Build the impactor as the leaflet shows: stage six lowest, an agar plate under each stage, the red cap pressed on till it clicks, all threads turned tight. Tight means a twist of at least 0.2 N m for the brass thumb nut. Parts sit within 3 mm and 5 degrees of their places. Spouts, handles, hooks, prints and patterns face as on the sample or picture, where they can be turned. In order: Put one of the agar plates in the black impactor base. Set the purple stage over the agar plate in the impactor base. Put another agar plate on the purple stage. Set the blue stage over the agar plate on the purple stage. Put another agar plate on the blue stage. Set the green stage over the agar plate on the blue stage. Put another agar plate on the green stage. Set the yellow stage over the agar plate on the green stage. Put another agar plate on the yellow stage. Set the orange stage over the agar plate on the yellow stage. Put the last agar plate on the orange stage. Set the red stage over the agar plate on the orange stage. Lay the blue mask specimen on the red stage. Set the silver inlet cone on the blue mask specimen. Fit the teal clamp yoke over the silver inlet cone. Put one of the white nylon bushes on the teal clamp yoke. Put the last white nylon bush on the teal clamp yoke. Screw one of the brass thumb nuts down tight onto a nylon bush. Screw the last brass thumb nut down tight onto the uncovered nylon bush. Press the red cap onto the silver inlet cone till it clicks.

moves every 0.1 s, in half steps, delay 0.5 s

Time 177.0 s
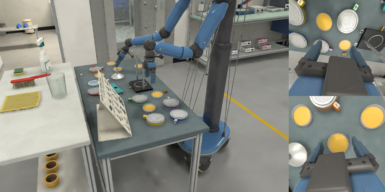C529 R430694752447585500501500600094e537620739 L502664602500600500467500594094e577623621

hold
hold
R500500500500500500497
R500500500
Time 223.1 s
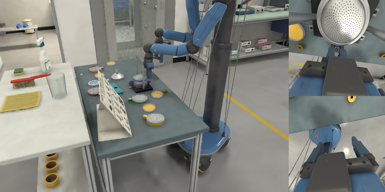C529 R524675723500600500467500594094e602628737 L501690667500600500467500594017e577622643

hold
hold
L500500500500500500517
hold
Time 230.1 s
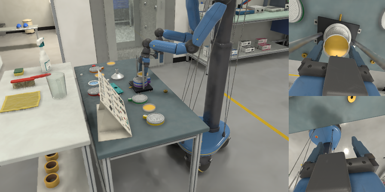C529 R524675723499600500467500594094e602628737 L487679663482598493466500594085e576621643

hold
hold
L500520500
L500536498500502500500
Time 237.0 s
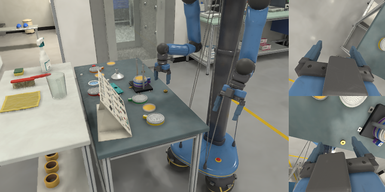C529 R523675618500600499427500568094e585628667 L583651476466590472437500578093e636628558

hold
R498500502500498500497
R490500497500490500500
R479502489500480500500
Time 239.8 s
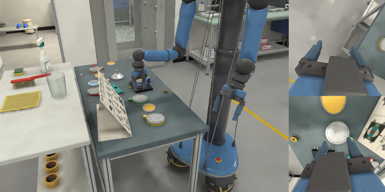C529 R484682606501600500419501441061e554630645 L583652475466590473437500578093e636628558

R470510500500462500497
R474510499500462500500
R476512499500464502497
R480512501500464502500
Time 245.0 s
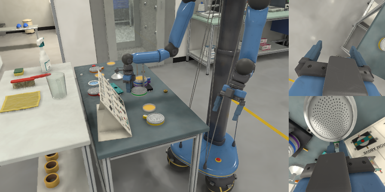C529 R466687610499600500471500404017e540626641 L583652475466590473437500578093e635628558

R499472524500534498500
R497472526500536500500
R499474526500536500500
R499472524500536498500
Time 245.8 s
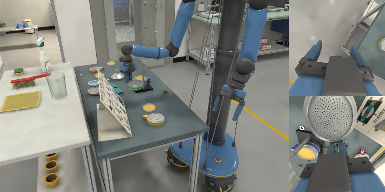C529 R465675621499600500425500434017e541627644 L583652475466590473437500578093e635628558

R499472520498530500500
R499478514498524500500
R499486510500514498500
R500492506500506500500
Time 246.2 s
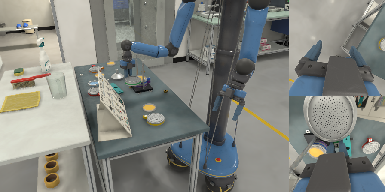C529 R465669627500600501408500461017e541627646 L583652475466590473437500578093e635628558

hold
hold
hold
R500498500498500498500 B501504500
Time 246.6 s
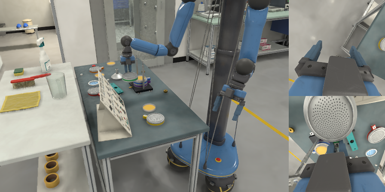C529 R464664631500600500402500479017e540627647 L583652475466590473437500578093e635628558

B502514501
B503528502
R506494492 B504541503
B505550503
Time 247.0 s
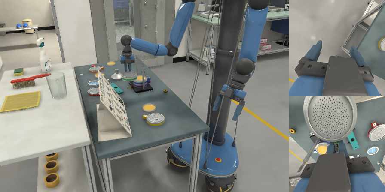C529 R464664632500600501402500482017e540627647 L583652475466590473437500578093e635628558

B505554503
B505553503
B504547503
B504537503
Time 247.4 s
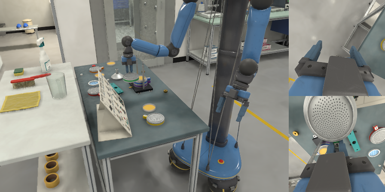C529 R470664624501600500402501481017e546626638 L590651468467590472437501577093e643628550

B502523502
B501509501
hold
hold
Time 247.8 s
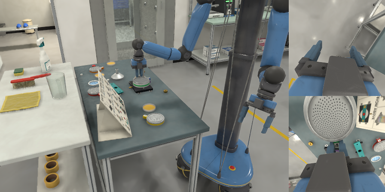C529 R486663605500600501402500480017e559626624 L607652450466590472436499577093e656628536

hold
hold
hold
R527500517500510500500 B500500500
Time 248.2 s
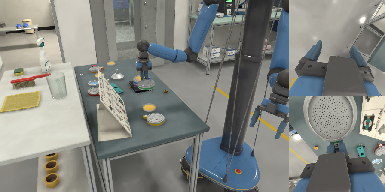C529 R492663597500600501402500480017e566626615 L614652443466590472436499577093e664628528

R548506542498522502500
R561512563498532502500
R566512573500536500500
R568512575500536498500
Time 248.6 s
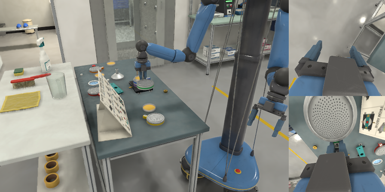C529 R491664599501600500402501480017e566626615 L612651444467590472436500577093e663628528

R566512575500538498500
R560512575500538500500
R554512577500538500500
R548514580500536500500
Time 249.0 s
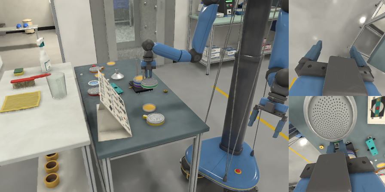C529 R503666611499600500400499502017e580630620 L612651444467590472436500577093e663628528

R544514582500536500500
R540512584500538498500
R534512582500538500500
R526512581500538500500
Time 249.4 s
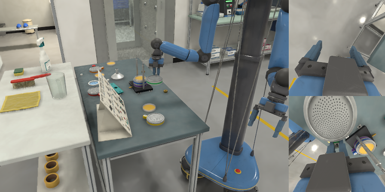C529 R516669628500600500405500531017e593631621 L613652444467590472436500577093e663628528

R520512581502538500500
R512510581502536500500
R506510576500536500500
R495510568500538500500
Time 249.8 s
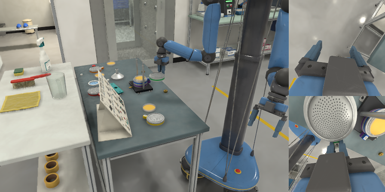C529 R524672644500600499415500553017e598631620 L613652444467590472436500577093e663628528

R485510559500538500500
R470510544500536500500
R457508528500534500500
R442504505500524502500
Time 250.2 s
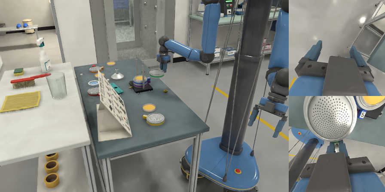C529 R529675661500600500434500575017e596631619 L613652444467590472436500577093e663628528

R433504485500514502500
R431504477
R433502475
R443502479
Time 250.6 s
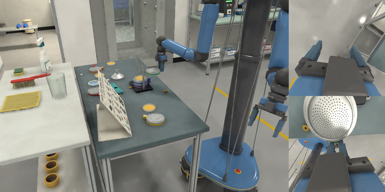C529 R524677673501600500458501591017e588631625 L613652444467590472436500577093e663628528

R457500484
R478498493
R494498498
hold
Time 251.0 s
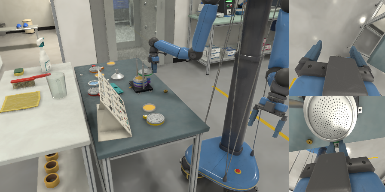C529 R510679670501600500467500594017e579629629 L612652444467590472436500577093e663628528

hold
R502498500500500502500
R500500500
R498512502500500502500
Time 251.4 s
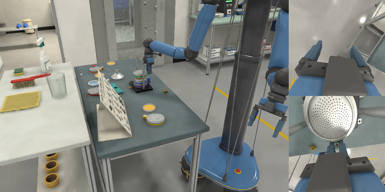C529 R502679667501600500467500594017e573628631 L612652444467590472436500577093e663628528

R496526504
R498526504500500502500
R498520502
R500518500
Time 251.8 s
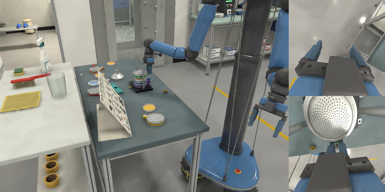C529 R502680667500600500467500594017e573628631 L613652444467590472436500577093e663628528

R500516498
R500508498
R500500500500500502500
hold
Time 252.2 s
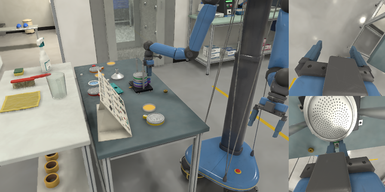C529 R501685668500600500467500594017e573628631 L612652444467590472436500577093e663628528

R502498500
R500500500500500500517
R500500500
hold
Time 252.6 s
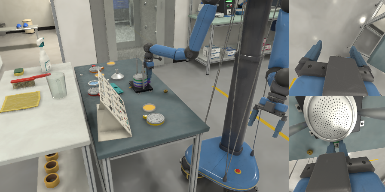C529 R501688667499600500467500594017e573628631 L613652444467590472436500577093e663628528

hold
hold
hold
hold
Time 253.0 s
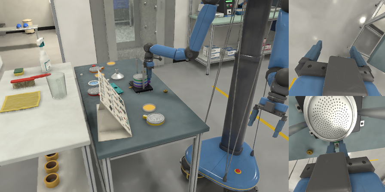C529 R501688667499600500467500594017e573628631 L613652444467590472436500577093e663628528

hold
R514478505
R528460507
R534456492500496500500
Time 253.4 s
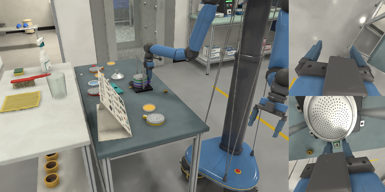C529 R501688667499600500467500594034e573628631 L613652444467590472436500577093e663628528

R535462472500492500540
R529476448500492500540
R522490429500492498540
R514498419500492498540
R510502415500494500540
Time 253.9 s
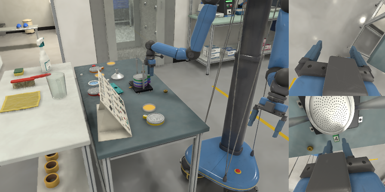C529 R505682668499600500466499594034e575629630 L612652444467590472436500577093e663628528

R507506408500494500540
R503508402498494500534
R495508400498492500500
R489510398498492500500
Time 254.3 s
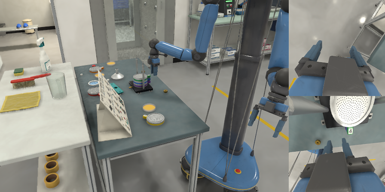C529 R511678653499600501460499592045e585630624 L613652444467590472436500576093e663628528

R481512397498492500500
R477514397498492500500
R475516399498490500500
R473516399500490500500
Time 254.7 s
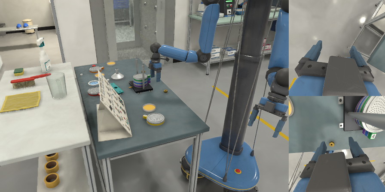C529 R512679635499600501456499590082e590631622 L613652444467590472436500577093e663628528

R471516399500490500500
R471518401498490500500
R471524409498488500500
R474528421498488500500
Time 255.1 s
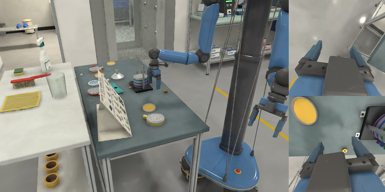C529 R508682612499600501450499587094e589631621 L613652444467590472436500577093e663628528

R481532447498488502500
R491530472498488502500
R498518492
R498506500
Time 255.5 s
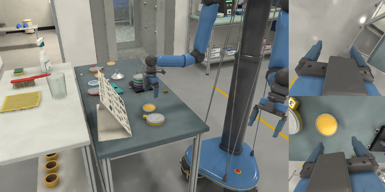C529 R502687588500600501442499582094e577629615 L613652444467590472436500577093e663628528

R498500500
hold
R500502500
R500516500500500498500
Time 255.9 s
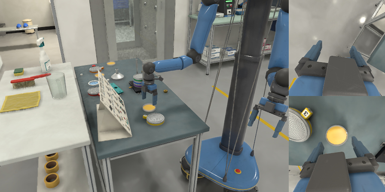C529 R500693580499600500436499577094e573628612 L612652444467590472436500577093e663628528

R500532500
R498536500
R500534500
R500528500
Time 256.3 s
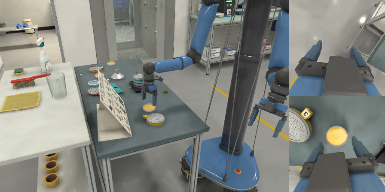C529 R499693580499600500436499577094e573628612 L613652444467590472436500577093e663628528

R500520500
R502510502
hold
hold
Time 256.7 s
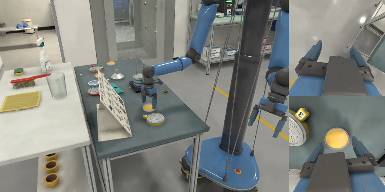C529 R499700580500600500436500577094e572628612 L613652444467590472436500577093e663628528

R500500500500500500497
R500500500500500498496
hold
hold
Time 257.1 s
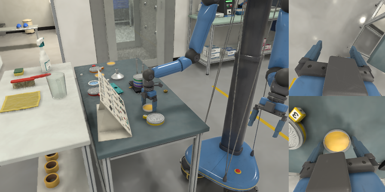C529 R499704580500600500436500577094e571628612 L613652444467590472436500577093e663628528

R500498500500500502497
hold
R500500500500500500497
hold
hold
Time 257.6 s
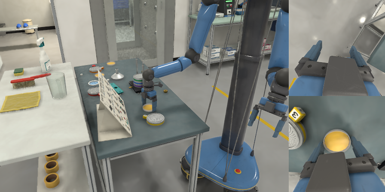C529 R499704580501600500436500577090e571627611 L613652444467590472436500577093e663628528

hold
R502474502
R504448510
R516438537
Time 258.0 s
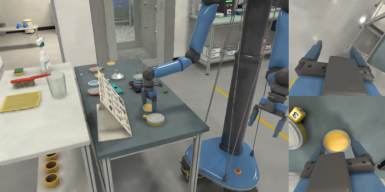C529 R499703580500600500436500577085e571628611 L613652444467590472436500577093e663628528

R529442567
R534450586
R533458594500498500500
R531464599
R529466601500496498500
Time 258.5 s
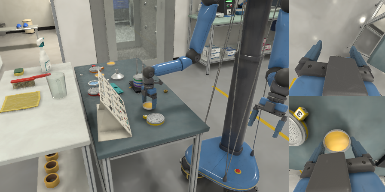C529 R500698581500600500436500577085e573628612 L612652444467590472436500577093e663628528

R525468603
R519468603502494500500
R515470605502492500500
R513470605502492500500
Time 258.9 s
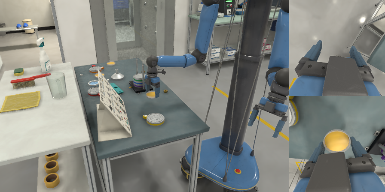C529 R506687598500600500436500577085e584630619 L613652444466590472436500577093e663628528

R507472608502492500500
R499476608502490500500
R491480609502488500500
R483486607502486500500
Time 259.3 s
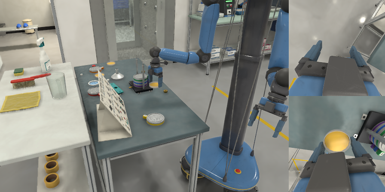C529 R512678623500600499433501574085e591631621 L613652444467590472436500577093e663628528

R467492602502484500500
R450500587502484500500
R436506547502488500500
R426508508
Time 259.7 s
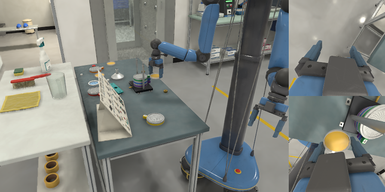C529 R513673644500600499429501570085e589631622 L613652444466590472436500577093e663628528

R425506484502498500500
R429504476
R443502479
R457502486
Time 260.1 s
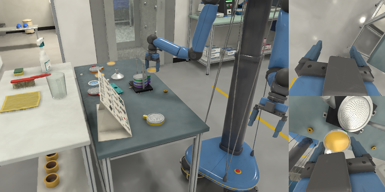C529 R506672665500600499421500561085e576629630 L613652444466590472436500577093e663628528

R478500493
hold
hold
R500500500
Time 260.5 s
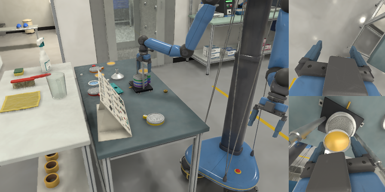C529 R489673663500600500419500559085e561624633 L612652444467590472436500577093e663628528

R500500500
hold
hold
R500500502
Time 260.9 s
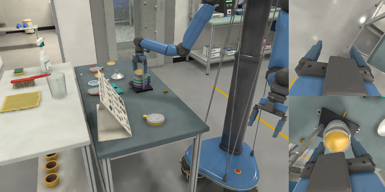C529 R485674661500600500419500559085e559623634 L612652444467590472436500577093e663628528

hold
hold
hold
R500518500498500500500
R500534500
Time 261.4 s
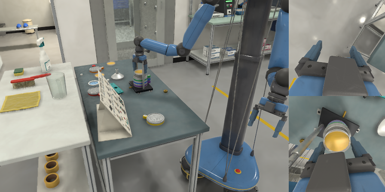C529 R485674661500600500419500559085e559623634 L613652444467590472436500577093e663628528

R502534500
R502524500
R500512500
hold
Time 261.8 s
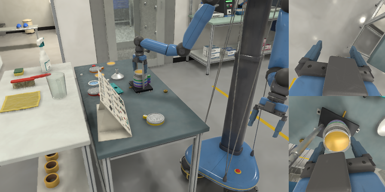C529 R485675662500600500419500559085e559623634 L613652444467590472436500577093e663628528

hold
R500500500500500500508
hold
hold
